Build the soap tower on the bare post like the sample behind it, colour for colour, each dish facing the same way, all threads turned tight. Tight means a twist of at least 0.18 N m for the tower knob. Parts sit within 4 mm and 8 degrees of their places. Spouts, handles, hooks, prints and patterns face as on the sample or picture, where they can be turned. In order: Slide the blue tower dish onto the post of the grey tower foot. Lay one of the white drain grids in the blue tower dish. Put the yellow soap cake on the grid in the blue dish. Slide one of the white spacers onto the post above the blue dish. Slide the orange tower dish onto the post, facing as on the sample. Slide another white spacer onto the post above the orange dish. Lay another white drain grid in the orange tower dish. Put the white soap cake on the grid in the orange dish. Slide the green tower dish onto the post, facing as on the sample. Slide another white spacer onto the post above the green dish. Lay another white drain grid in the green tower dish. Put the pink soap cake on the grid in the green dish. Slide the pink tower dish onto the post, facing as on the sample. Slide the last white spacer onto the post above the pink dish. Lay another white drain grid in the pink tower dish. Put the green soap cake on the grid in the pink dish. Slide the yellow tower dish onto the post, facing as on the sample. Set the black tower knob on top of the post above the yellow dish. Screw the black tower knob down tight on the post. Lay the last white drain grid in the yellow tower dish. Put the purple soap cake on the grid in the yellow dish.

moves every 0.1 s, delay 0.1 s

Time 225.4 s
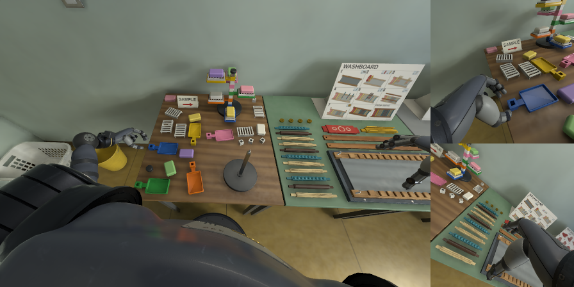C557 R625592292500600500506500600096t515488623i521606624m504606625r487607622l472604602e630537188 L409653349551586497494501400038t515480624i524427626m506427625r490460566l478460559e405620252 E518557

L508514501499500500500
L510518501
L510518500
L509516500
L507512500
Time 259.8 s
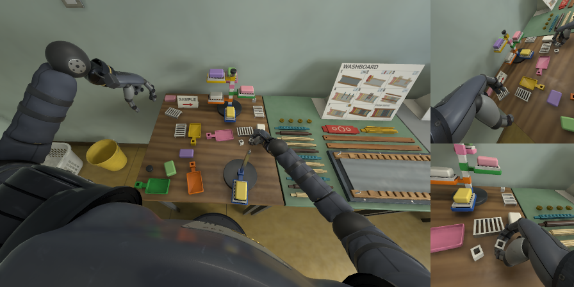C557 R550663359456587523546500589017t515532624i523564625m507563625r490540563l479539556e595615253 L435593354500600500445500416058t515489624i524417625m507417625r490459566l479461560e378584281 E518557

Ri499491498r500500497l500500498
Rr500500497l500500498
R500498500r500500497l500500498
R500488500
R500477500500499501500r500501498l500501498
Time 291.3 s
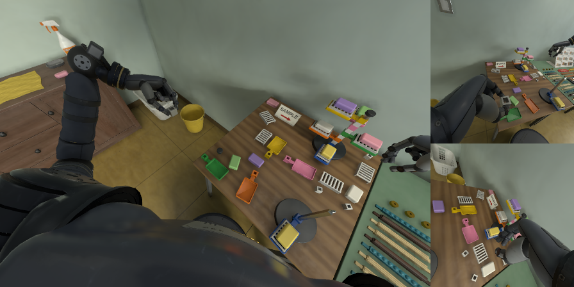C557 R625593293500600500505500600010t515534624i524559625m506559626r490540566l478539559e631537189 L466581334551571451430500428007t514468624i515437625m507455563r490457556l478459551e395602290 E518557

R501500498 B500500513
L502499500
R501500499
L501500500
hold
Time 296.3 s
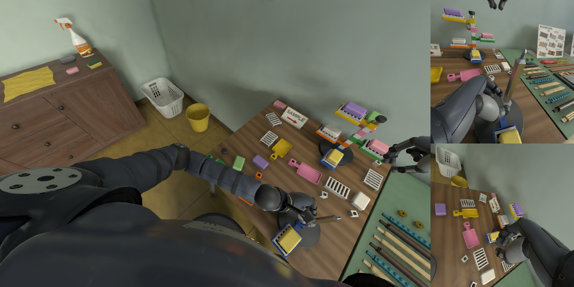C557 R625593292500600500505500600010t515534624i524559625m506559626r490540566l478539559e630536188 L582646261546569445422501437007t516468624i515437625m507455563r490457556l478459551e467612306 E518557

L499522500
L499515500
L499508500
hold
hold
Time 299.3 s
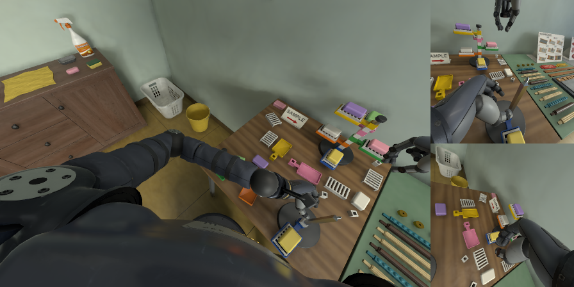C557 R625593292500600500505500600010t515534624i524559625m506559626r490540566l478539559e630536188 L577626268546569445423501437024t515480625i516425626m506457577r490460566l478461559e464603316 E518557

Lt501527499i505476499m499451544
Lt501521497i503482497m501443527
Lt500511497i505490497m501465507
Lm501481500
hold
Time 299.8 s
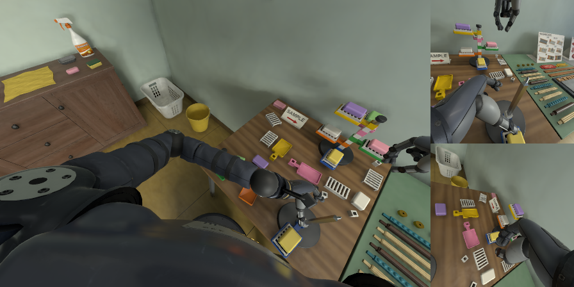C557 R625593292500600500505500600010t515534624i524559625m506559626r490540566l478539559e630536188 L577626268546569445423501437096t515511623i522396625m506399625r490460566l478461559e464603316 E518557

hold
hold
Le505487510
Le510472519
Le513463522
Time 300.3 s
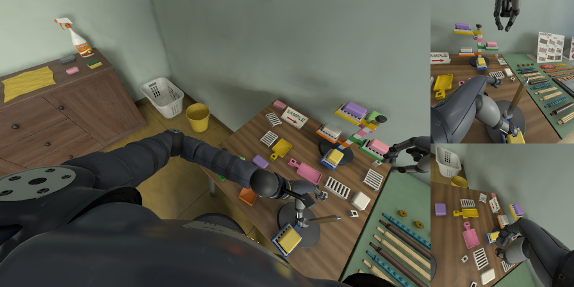C557 R625593292500600500505500600010t515534624i524559625m506559626r490540566l478539559e630536188 L577626268546569445423501437096t515512623i524394624m506394625r490460566l478461559e466598320 E518557

Le515461520
L500500500e516461517
Le517461514
Le518461510
Le519461507
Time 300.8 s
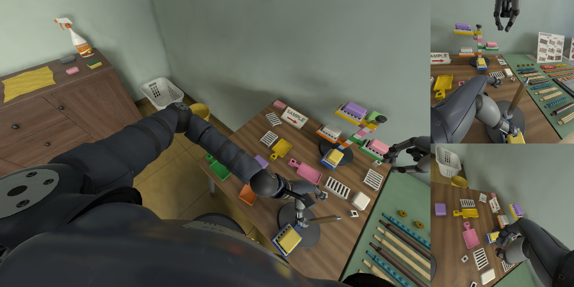C557 R625593292500600500505500600010t515534624i524559625m506559626r490540566l478539559e630536188 L577626268546569445423501437096t515512623i524394624m506394625r490460566l478461559e475577329 E518557

Le520461504
Le518467501
hold
hold
hold
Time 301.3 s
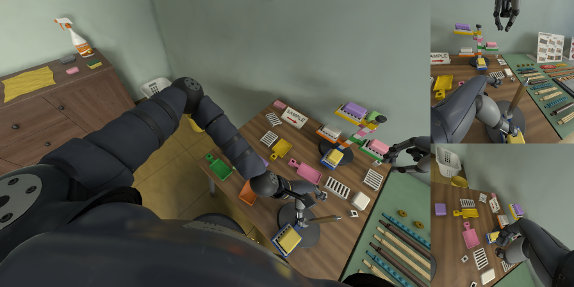C557 R625593292500600500505500600010t515534624i524559625m506559626r490540566l478539559e630536188 L577626268546569445423501437096t515512623i524394624m506394625r490460566l478461559e481565330 E518557

hold
hold
hold
L498501502500497500500t500489502i500510502m500506500
L495503505500493501500t500483502i500516502m500512500
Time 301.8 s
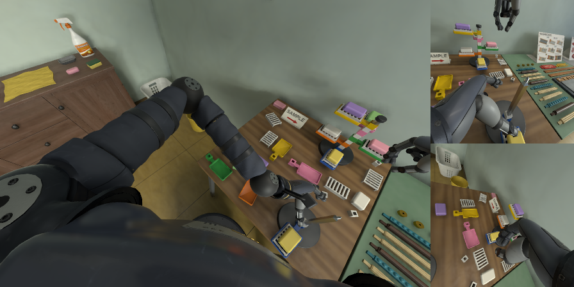C557 R625593292500600500505500600010t515534624i524559625m506559626r490540566l478539559e630536188 L577626268547569445424501436096t515510623i524396625m506395625r490460566l478461559e481566330 E518557

L491506508500488501500t500484501i500515501m500512500e489523499
L487509510500484502500t500489500i500510500m500512500e483537496
L484512513500479502500t500490500i500510500m500512500e479547492
L483513515500475502500t500486500i500510500m500512500e479553485
L482515517499474502500t500488500i500510500m500512500e479555479
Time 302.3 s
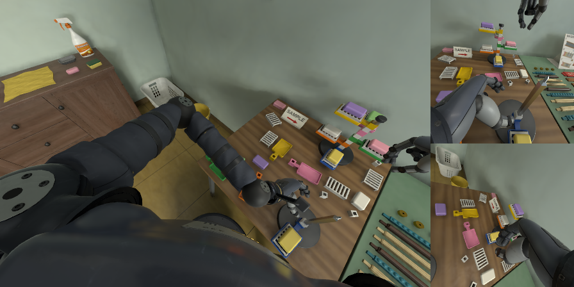C557 R625593292500600500505500600010t515534624i524559625m506559626r490540566l478539559e630536188 L570632276561571466453498412052t515485625i524419626m506417625r490460566l478461559e472585326 E518557

L482515517499474503500t500497500i500505500e480553473
L482515516499473503500t500497499i500503499m500503499r500500499e485547471
L483515516498473502500t500499500i500504500m501503500r500500501e488542469
L483515517498473501500t500496499i500504499m500503499r500499500e491537468
L484515517498473502500t501489498i500507499m500507499r500499498l501500498e492533466
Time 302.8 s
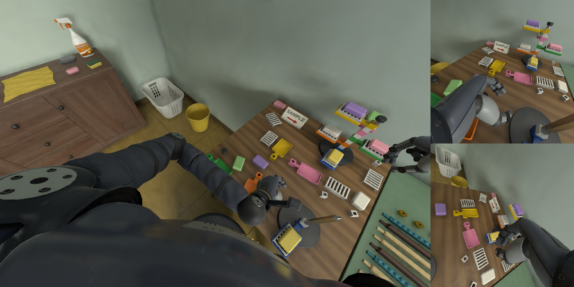C557 R625593292500600500505500600010t515534624i524559625m506559626r490540566l478539559e630536188 L561639285567573492495494400040t515480624i524426625m506424625r490460566l478461559e463609311 E518557

L484514516498473501500t500499500i500501500m500501500r500500499l501500500e493532462
L484515516498473501500t500493499i500504500m500503500r500500499l501500499e493531458
L484515516498473501500t499505501i500498501m500499501r500501501l500500501e495529456
L484514517498473501500e498524455
L485514517498474500500r500500501e500520456
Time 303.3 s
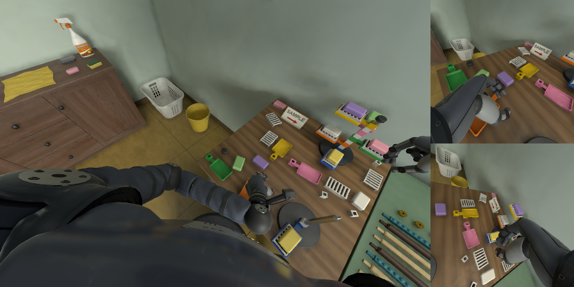C557 R625593292500600500505500600010t515534624i524559625m506559626r490540566l478539559e630536188 L552647296562575522544490411035t515477624i524428626m506427625r490460565l479461559e460624289 E518557

L485514516498475500500e504513464
L487513514498477500500
L489510512498481500500
L493507509499487500500
L496504506499492500500
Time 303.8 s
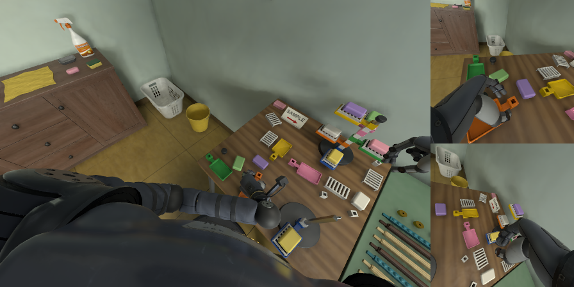C557 R625593292500600500505500600010t515534624i524559625m506559626r490540566l478539559e630536188 L545654303550577540573487433037t515479624i524427626m506427625r490460566l479461559e463628277 E518557

L498501502
L499500500500499499500
hold
L500500500500500500500
L501501501
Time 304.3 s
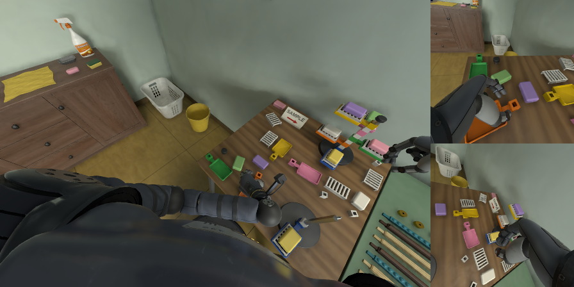C557 R625593292500600500505500600010t515534624i524559625m506559626r490540566l478539559e630536188 L545654304549577541575486436037t515479624i524427626m506427625r490460566l479461559e463629276 E518557

L504506504e504497509
L508511507e507494515
L510514509e508495511
L510515509
L508514508
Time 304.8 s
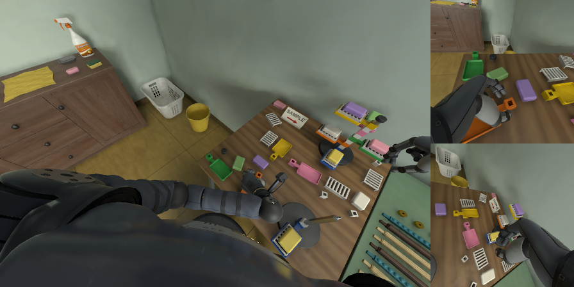C557 R625593292500600500505500600010t515534624i524559625m506559626r490540566l478539559e630536188 L549660307549577542575487436037t515479624i524427626m506427625r490460566l479461559e466627280 E518557

L506510506
L503505503
hold
hold
Lt500495500i500505500m500503501
Lt500488500i500513500m500511501
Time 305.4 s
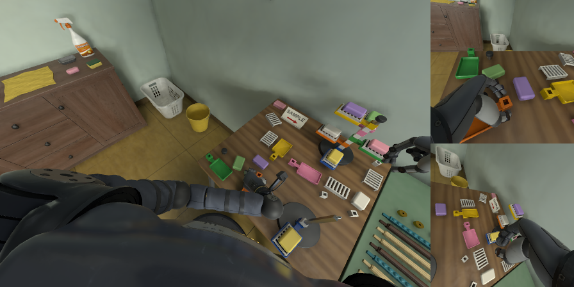C557 R625593292500600500505500600010t515534624i524559625m506559626r490540566l478539559e630536188 L550662309549577542575487436037t515479624i524427626m506428625r490460566l479461559e468626280 E518557

Lt500488500i500513500
Lt500494500i500507499m500505500
Lt501494498m500502499
Lt502482494i498509496m499507496r500500498l500500498
Lt503472490i497515495m499512495r500500497
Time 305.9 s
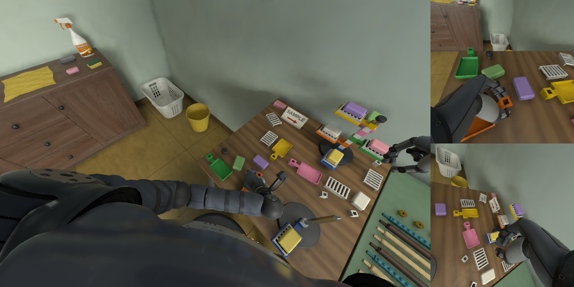C557 R625593292500600500505500600010t515534624i524559625m506559626r490540566l478539559e630536188 L551662309549576542575487436022t515473624i524436626m507435625r490460565l479461559e468626280 E518557

Lt504470488i497516494m499513494r500500497l501500497
Li498516495r500500497
Lm499513495r500500497l501499498
Lr500500497l501499498
Li497517494r500500497l500500498
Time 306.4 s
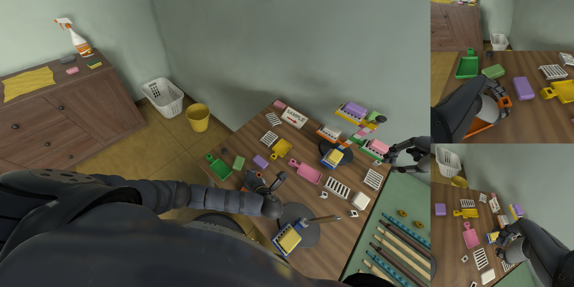C557 R625593292500600500505500600010t515534624i524559625m506559626r490540566l478539559e630536188 L551662309549577542575487436021t515471624i524436626m506436625r490460560l479460555e468626280 E518557

Ll500500498
L500500500r500499497l500500498
L500490500
L501479500t503471489l500499498
L505468499500504500500t503475491i498516495m500512495r499499499e504495510
L510463497500509500500t503480494i499513496m500510496r499499499e506493516
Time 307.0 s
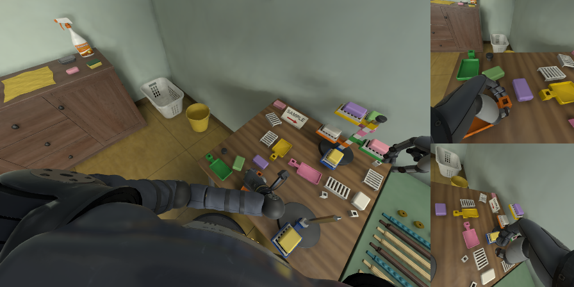C557 R625593292500600500505500600010t515534624i524559625m506559626r490540566l478539559e630536188 L551655309550577540574487434021t514471624i523436626m506435626r490459557l478459552e469626282 E518557

L517465494500515500500t504477492i499514495m499512495l500499499e507488525
L525470491500521500500t504474491i498516495m499513494r500499499e508485528
L530471491500526500500t504471489i497517494m499514493e508484526
L533469490500529500500e509480530
L534467488500530500500t505471489m499514494r500499500e511473536
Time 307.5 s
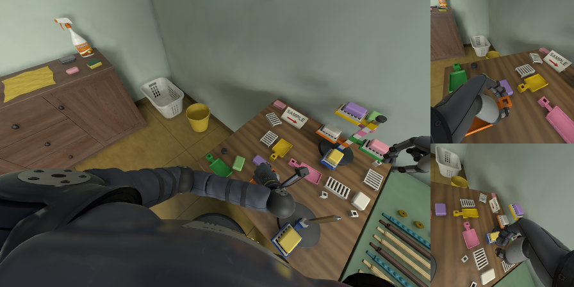C557 R625593292500600500505500600010t515534624i524559625m506559626r490540566l478539559e630536188 L563639304560577521547487413021t514471624i524436626m507435625r490458556l478458551e473618296 E518557

L534467488500530500500e513466539
L531468486499530500500e512462539
L526468483499530500500e509462535
L520467478500531500500e506467528
L515467475500531499500e505464527
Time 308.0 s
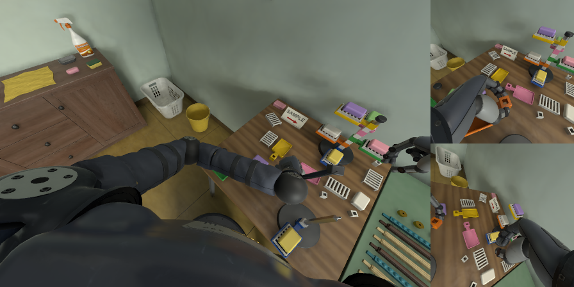C557 R625593292500600500505500600010t515534624i524559625m506559626r490540566l478539559e630536188 L581620293561577483488487402021t514471624i524436626m507435625r490457556l478458551e479599314 E518557

L509467471499530499500e504463525
L505467468499530500500e504458523
L503467466499530500500e505458519
L502468465500530500500e507454517
L501469466500528500500e508460512
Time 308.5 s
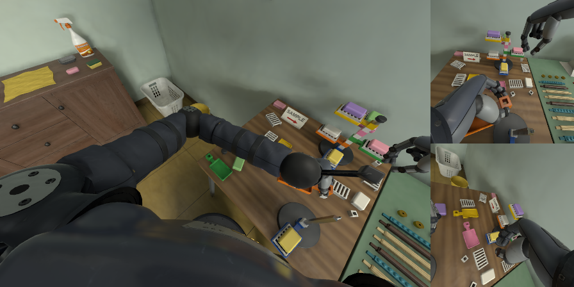C557 R625593292500600500505500600010t515534624i524559625m506559626r490540566l478539559e630536188 L583605277545577455443487419021t514471624i524436626m507435625r490457556l478458551e482577326 E518557

L501472468499526500500e510461507
L502481474499521500500e509467504
L502492482499515500500e507479501
L501505490500509500500
L500513495500505500500
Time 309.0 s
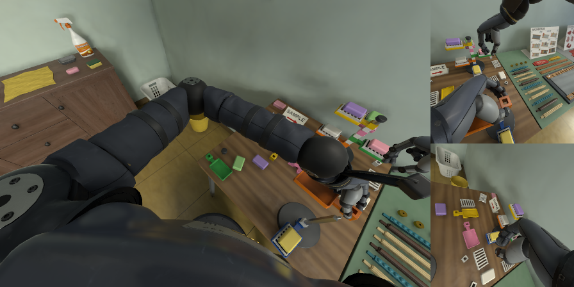C557 R625593292500600500505500600010t515534624i524559625m506559626r490540566l478539559e630536188 L583595262525577441416486447021t514471624i524436626m507436625r490457556l478458551e486564327 E518557

L499510498
hold
Lt505474491i498515495m499512495
L500500500t505480494i498512496m499510496
L500501500500499500500
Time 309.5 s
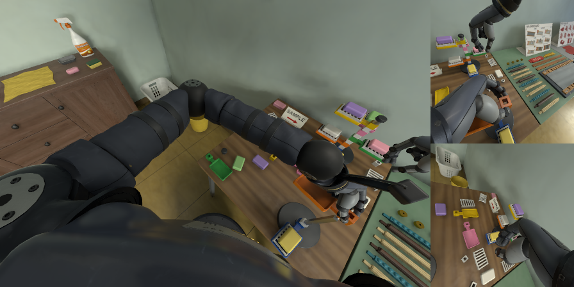C557 R625593292500600500505500600010t515534624i524559625m506559626r490540566l478539559e630536188 L583599262523577440415486449021t515472624i524436626m506436625r490457556l478458551e486565327 E518557

L500502501502497499500
L500503500504496499500t503479493
L499506500504496499500
L499508499503497499500
L500512500
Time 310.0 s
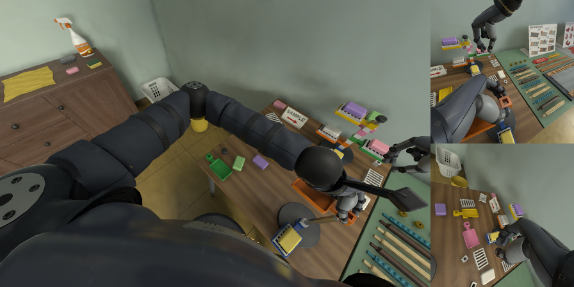C557 R625593292500600500505500600010t515534624i524559625m506559626r490540566l478539559e630536188 L583602262528579446418490444021t515472624i524436626m506436625r490457556l478458551e487567326 E518557

L500515500500499500500e498518496
L500519500e496526494
L499523500e495526494
L499531500t502477493i498513496e492535490
L500539500e488546484
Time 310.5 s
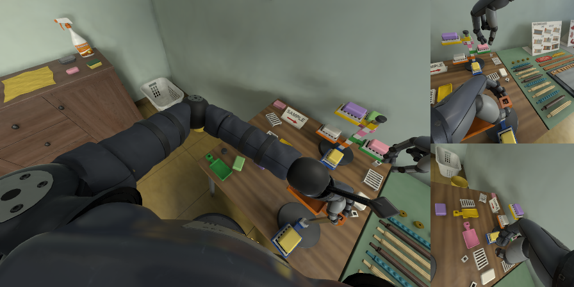C557 R625593292500600500505500600010t515534624i524559625m506559626r490540566l478539559e630536188 L583613262528579446418490443021t515472624i524436626m506436625r490457556l478458551e485580323 E518557

L500544501t503475491i498515495m500511495e485553477
L499544501t504472490i498516495m499512495e484549476
L499543501t504470489i497516494m499513494e485542476
L499541501e487532479
L499533501t504471489i497517494
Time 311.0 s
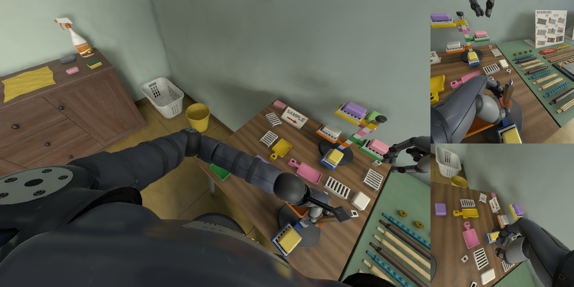C557 R625593292500600500505500600010t515534624i524559625m506559626r490540566l478539559e630536188 L583634262528579446418490443021t515472624i524436626m506436625r490457556l478458551e477604311 E518557

L499523501
L499516501
L499512501e496509493
hold
hold
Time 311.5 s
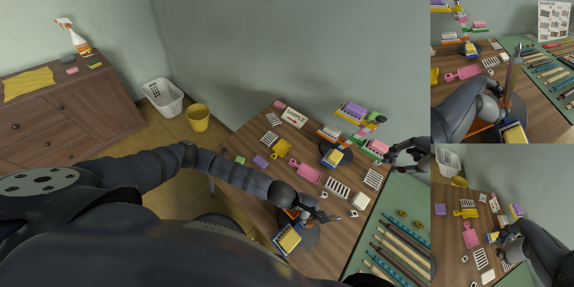C557 R625593292500600500505500600010t515534624i524559625m506559626r490540566l478539559e630536188 L583644262529579446418490443020t515472624i524436626m506436625r490457556l478458551e475609307 E518557

L500501501
hold
L500500500500500500500
hold
hold
